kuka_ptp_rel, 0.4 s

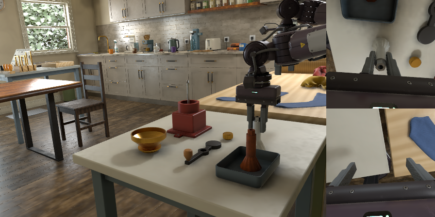R joints -4 -7 -1 106 -31 -104 30, 416 -153 996, 0 0 -100, 0 -100 0, 110. L joints -12 -1 -15 94 24 -81 88, 369 152 868, 0 0 -100, 99 11 0, 23. Torso joints 945. Base. Camera 21 873 1127, 69 -68 -24, -71 -70 -6

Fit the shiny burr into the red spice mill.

L: PTP_REL {A1 1.79, A2 2.91, A3 -2.70, A4 5.10, A5 1.60, A6 -6.75, A7 0.43}
L: GRIP(11.8)
